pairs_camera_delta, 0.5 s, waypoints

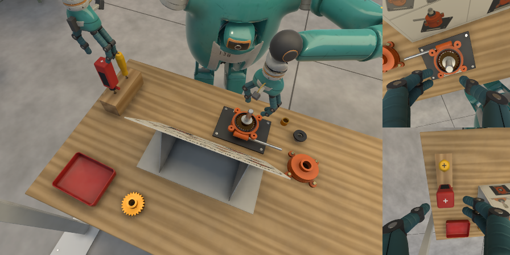R -287 -230 661, -1 53 85, 92 33 -20, 62, tips 0 -40 145, 12 40 147, -12 39 147. L 217 -75 705, -2 49 87, -74 -59 32, 49, tips 0 34 145, 12 -33 147, -12 -33 146. Base. Camera 727, 3 -50 -87

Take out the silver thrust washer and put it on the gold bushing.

R: position x=+0 y=+0 z=+1 rotation rx=+0.0 ry=+0.0 rz=+0.0 grip=+1 thumb thumb_x=+0 thumb_y=-1 thumb_z=+0 index index_x=+0 index_y=+0 index_z=+0 middle middle_x=+0 middle_y=+1 middle_z=+0 | L: position x=-17 y=+35 z=+56 rotation rx=-0.3 ry=-0.3 rz=+0.8 grip=-6 thumb thumb_x=+0 thumb_y=-4 thumb_z=+0 index index_x=+0 index_y=+5 index_z=+0 middle middle_x=+0 middle_y=+5 middle_z=+0 | base forward=+0 left=+0 turn_left=+0.0
